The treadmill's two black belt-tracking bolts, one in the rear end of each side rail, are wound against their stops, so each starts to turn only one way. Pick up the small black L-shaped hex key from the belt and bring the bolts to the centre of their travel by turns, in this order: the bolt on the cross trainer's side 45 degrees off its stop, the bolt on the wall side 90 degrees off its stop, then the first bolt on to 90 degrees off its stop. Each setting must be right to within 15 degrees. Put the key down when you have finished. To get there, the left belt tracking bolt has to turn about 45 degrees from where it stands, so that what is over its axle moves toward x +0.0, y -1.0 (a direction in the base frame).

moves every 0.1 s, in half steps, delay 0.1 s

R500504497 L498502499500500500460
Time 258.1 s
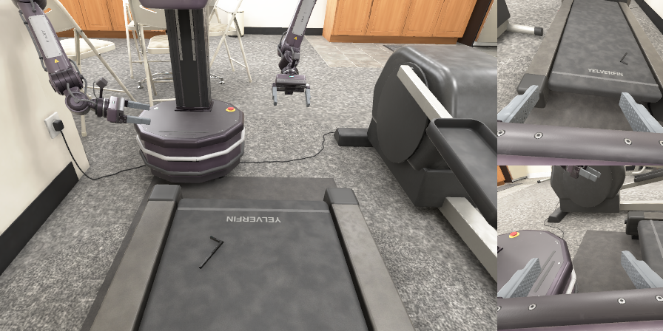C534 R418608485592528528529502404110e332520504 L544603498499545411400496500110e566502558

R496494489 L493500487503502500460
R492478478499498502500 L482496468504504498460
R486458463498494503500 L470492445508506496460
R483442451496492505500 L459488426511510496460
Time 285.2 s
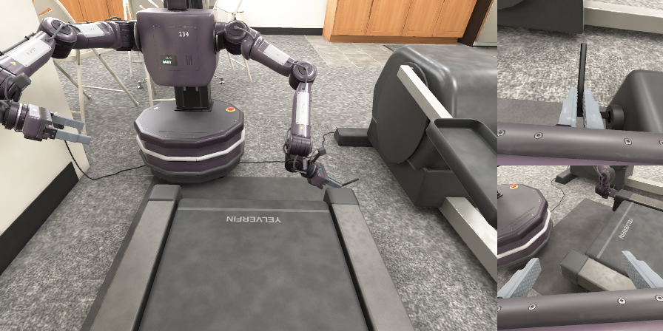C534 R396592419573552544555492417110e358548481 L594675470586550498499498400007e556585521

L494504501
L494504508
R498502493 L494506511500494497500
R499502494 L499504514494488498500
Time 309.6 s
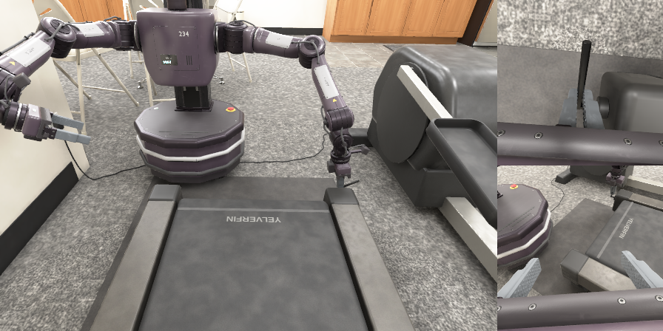C534 R396592419573552544555492417110e357548481 L593674467518598500499501400007e561563521

hold
hold
L500502500
L508500499502500504500
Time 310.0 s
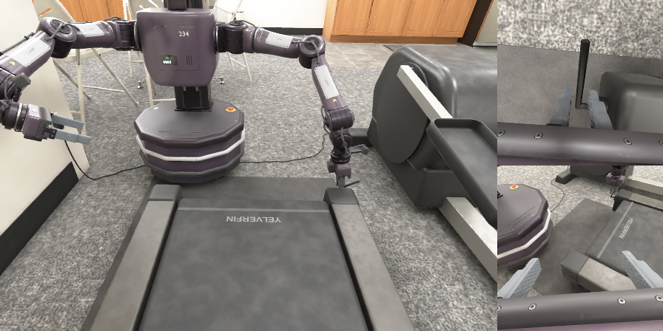C534 R396592419573552544555492417110e357548481 L593674466518598500499500400021e561563521

L526496500500500513500
L534494499499502517500
L534494499499502517500
L526498500500500513500
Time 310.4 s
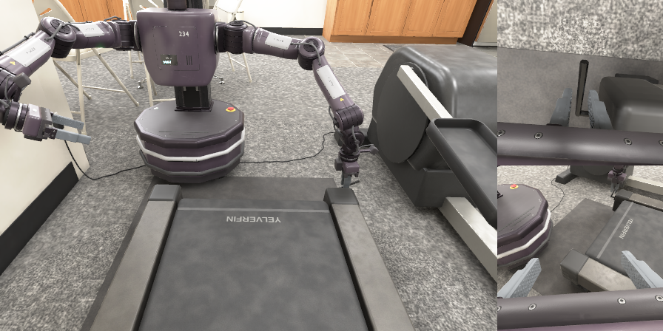C534 R396592419573552544555492417110e357548481 L599673466508600500498500400021e560564519

L514500498
hold
hold
L501502498500500500478
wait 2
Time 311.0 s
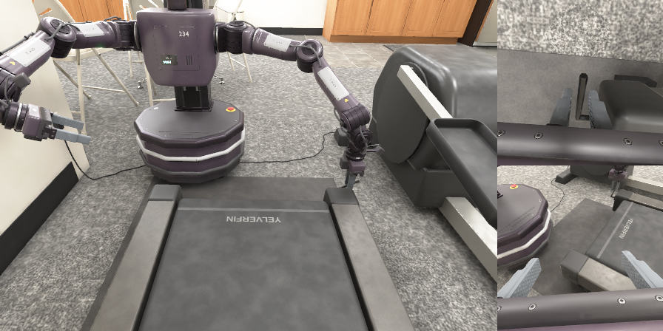C534 R396592419573552544555492417110e357548481 L601672467504600500498500400021e559566516

hold
L501504498
hold
hold
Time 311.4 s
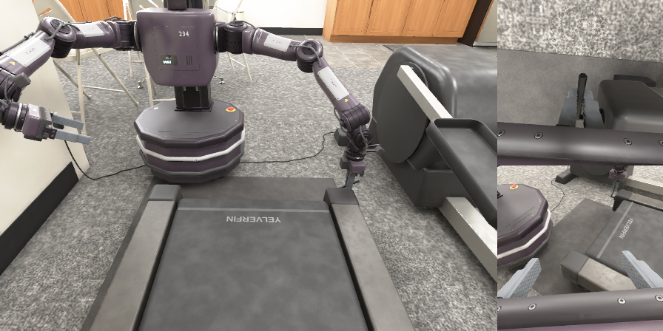C534 R396592419573552544555492417110e357548481 L601672467503600499498499400008e559566516

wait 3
L498500499501500498500
L497496498
L494490495499502492500
L491486495500502484500
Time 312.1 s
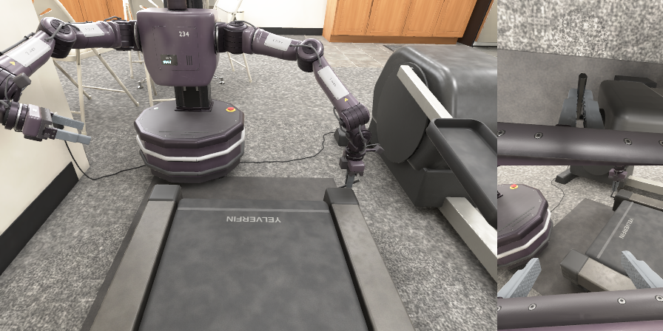C534 R396592419573552544555492417110e357548481 L601672467506600500498500400007e559565517

L487482497499500479500
L482476496500500472500
R498502493 L480476497500502472500
L477476497498502473500
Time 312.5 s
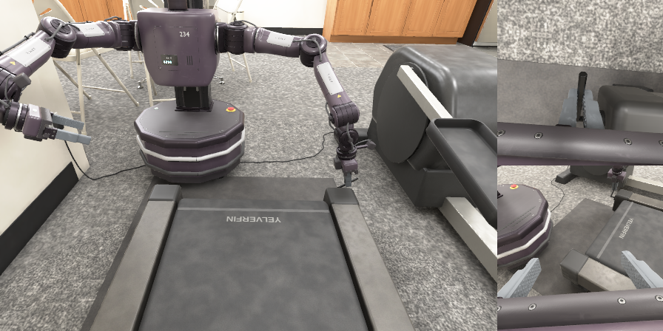C534 R396592419573552544555492417110e357548481 L600670467526597499498500400007e562562523

L477478497500500474500
L474480497501500473500
L473480496501502473500
R497504495 L471482498500502474500
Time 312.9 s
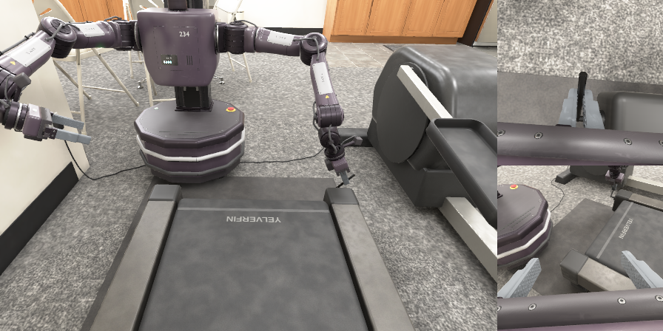C534 R397592419573552544555492417110e357548481 L598667467548588499498500400007e563561525

L470484496500500474500
L468486498500500474500
L467488497500502474500
L467488497502502476500
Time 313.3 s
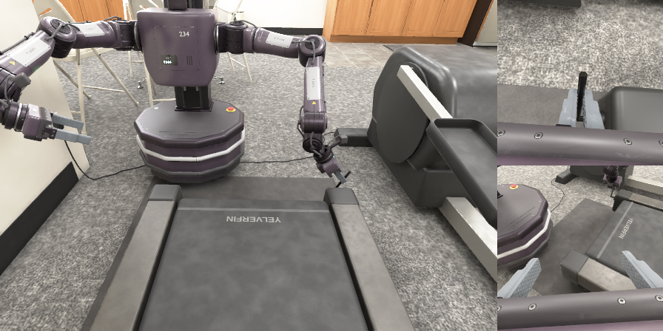C534 R396592419573552544555492417110e357548481 L595665467567575498498499400007e561562520

L468492498502500478500
L470494496500500484500
L474494497501502493500
L477496497
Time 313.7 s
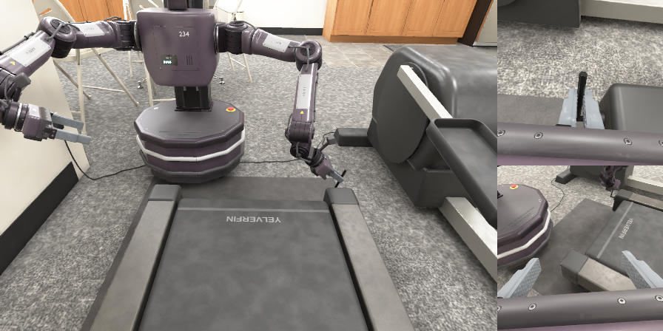C534 R396592419573552544555492417110e357548481 L593664467578563498498499400007e557566513

hold
hold
L491500498
L501502498501500506514
L502502497
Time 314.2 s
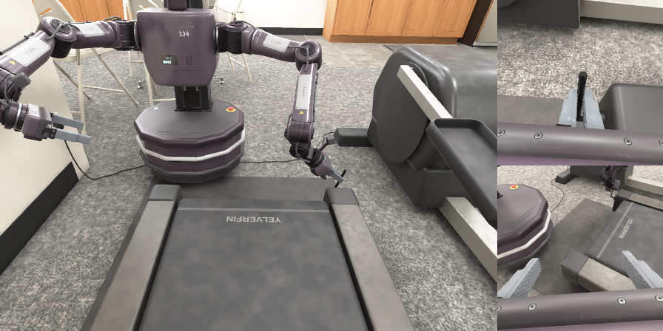C534 R396592419573552544555492417110e357548481 L593664467578563498497500400007e557566513

hold
R499504494 L500502497
R501504493 L503502500
hold
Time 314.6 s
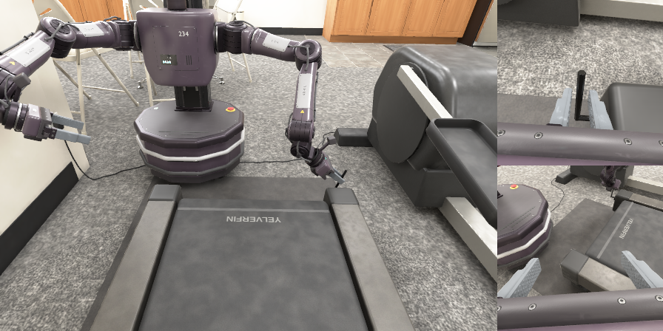C534 R396592419573552544555492417110e357548481 L593664467577564498498500400021e557566513

L503502500500500503500
R495504493 L498502499500502510500
L496502499502500520500
L496502499503500528500
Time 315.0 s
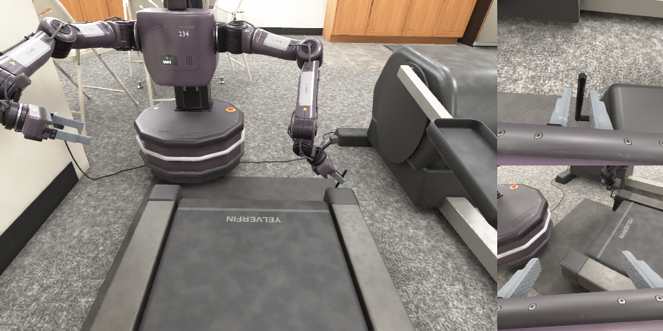C534 R396592419573552544555492417110e357548481 L594665467573568498497500400021e558565516

L497502498501500534500
R499502494 L496502499500500536500
L496502499501500534500
L497502498503500535500
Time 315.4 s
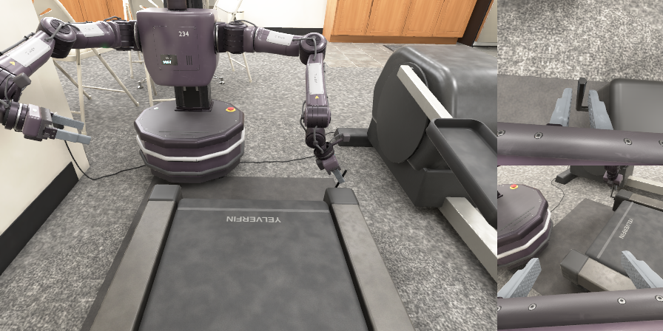C534 R396592419573552544555492417110e357548481 L593664467556583498497500400021e562562524

L497500498503500535500
R498504493 L497500500501498534500
L497504500501498534500
L498506499503500535500
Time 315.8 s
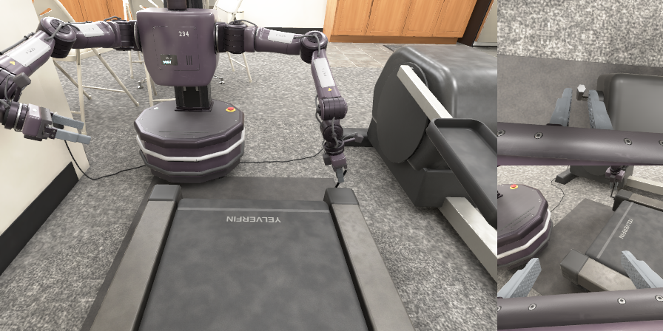C534 R396592419573552544555492417110e357548481 L592664467529596499498500400021e564560527

L500506500503500535500
L501506498500500536500
L501506498500500536500
L500504500503500535500
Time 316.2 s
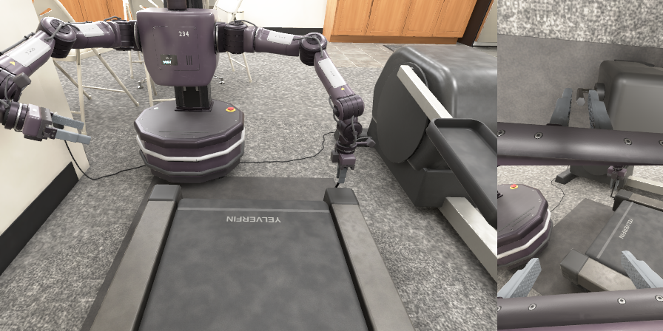C534 R396592419573552544555492417110e357548481 L592665467502600500498500400021e563562525

L498504499502500532500
L500504497500498528500
L502504497501498521500
L502502497501500511500
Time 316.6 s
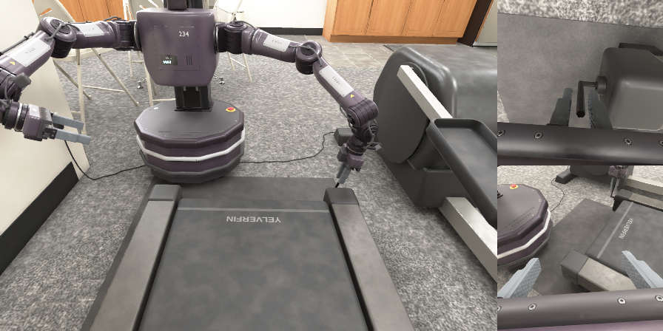C534 R396592419573552544555492417110e357548481 L592666467480598500498500400021e557567514

hold
L504502498
L505502497500500500478
hold
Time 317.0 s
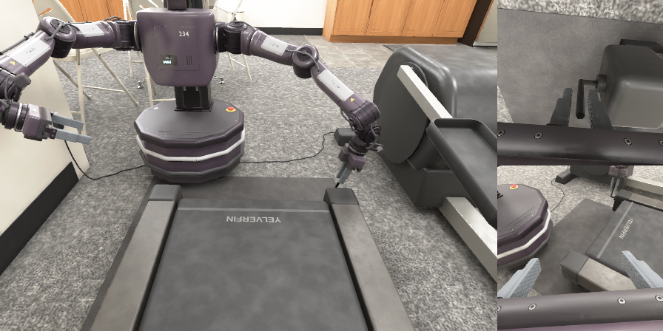C534 R396592419573552544555492417110e357548481 L592665467475597501498500400021e554569510

L502504497
hold
hold
hold
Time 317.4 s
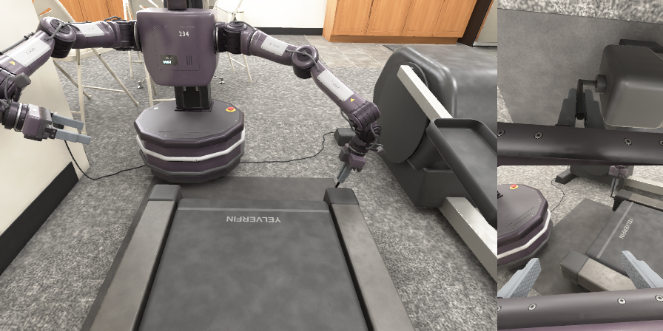C534 R396592419573552544555492417110e357548481 L592665467475597501498500400009e554569510

hold
hold
L503504500508502499500e496492492
L503502500511504499500
L503504500510502497500e488504486
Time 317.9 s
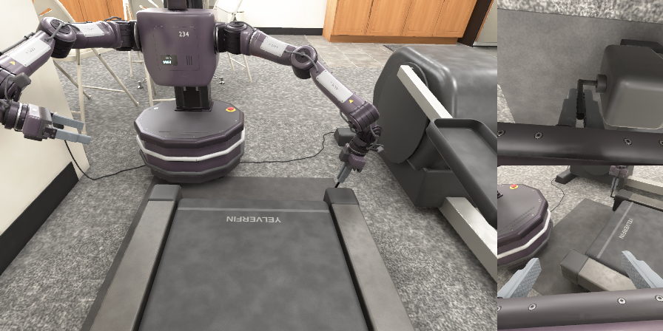C534 R396592419573552544555492417110e357548481 L592665467475597502498502400008e553569508

L502504504
L503504505
L504504508
L503504512
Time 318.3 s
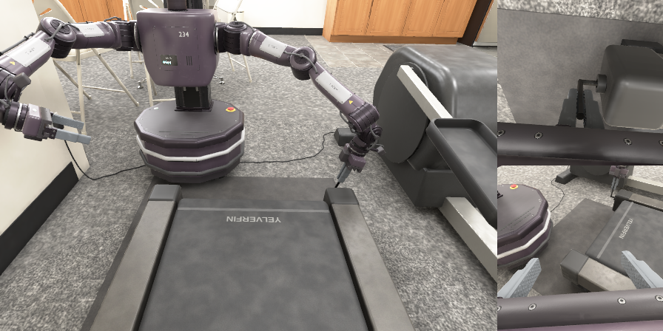C534 R396592419573552544555492417110e357548481 L592665467475597503498502400008e553570507

L502504514506502499500
L502504517
R498504493 L501504508503502500500
L501502498497500500500
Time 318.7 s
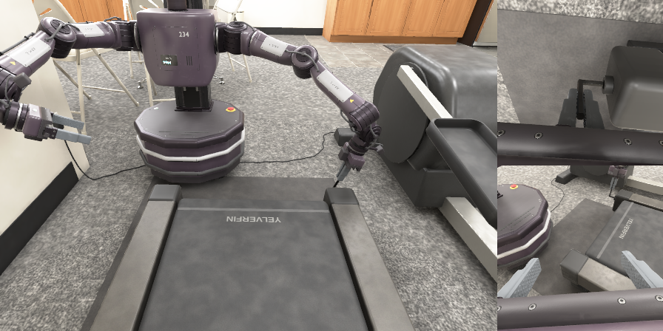C534 R397592419573552544555492417110e357548481 L591666470475597505497504400008e554569509

R498504493
hold
hold
hold
hold
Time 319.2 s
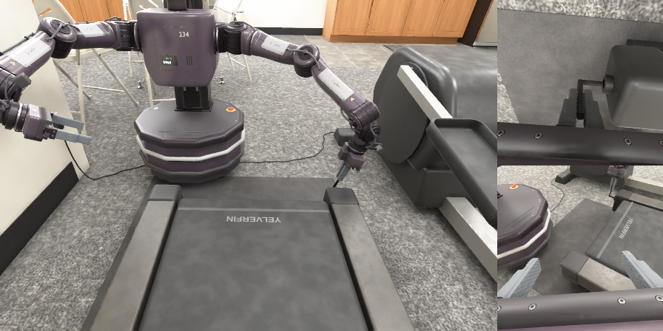C534 R397592419573552544555492417110e357548481 L591665470475597503497503400008e555568511

hold
L505502497
hold
L502502497
R497504495
hold
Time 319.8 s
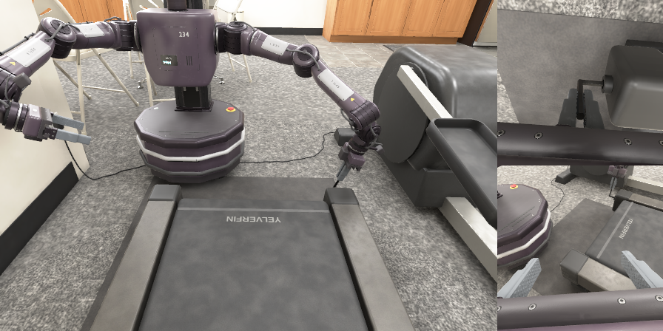C534 R397592419573552544555492417110e357548481 L592665469475597503497503400008e555569511

R498502493 L503502502
L501502508497498500500
L495492506494498501500
L486472502
